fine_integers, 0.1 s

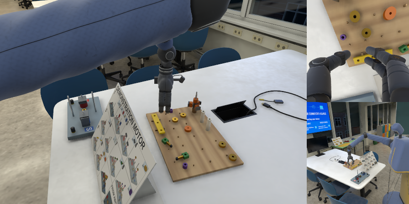R 840 -343 85, -3 0 -100, -89 -46 2, 37, tips 0 -30 177, 15 29 178, -15 29 178. Base. Camera 123 -710 650, 71 43 -56, 51 -86 -1
83971,-34348,8452,26754,-16181,-354,3711,0,-3049,17682,1517,2940,17819,-1517,2884,17757,0,0,0

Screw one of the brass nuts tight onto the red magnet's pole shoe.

84484,-37943,7472,27563,-14497,-145,3736,0,-3042,17689,1517,2923,17824,-1517,2908,17758,4,-10,0
